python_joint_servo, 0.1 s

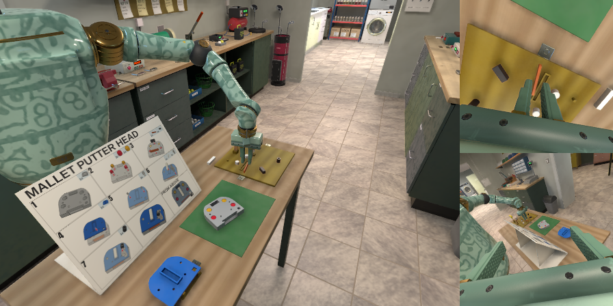R joints 3 59 27 120 -77 92 -64, 347 -283 432, 23 94 -26, 95 -28 -14, 110. L joints 53 77 -83 80 -111 66 -74, 356 557 43, 0 0 -100, -85 -53 0, 16. Torso joints 448. Base. Camera 939 -11 622, -64 53 -56, 65 76 -1
right.servo_j([0.059, 1.023, 0.479, 2.091, -1.342, 1.612, -1.121])
right.gripper.move(0.110)
left.servo_j([0.919, 1.349, -1.448, 1.391, -1.938, 1.156, -1.284])
left.gripper.move(0.016)
torso.move(0.448)
base.move(0.000, 0.000, 0.000)

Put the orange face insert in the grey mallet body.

left.servo_j([0.906, 1.321, -1.455, 1.364, -1.947, 1.143, -1.273])
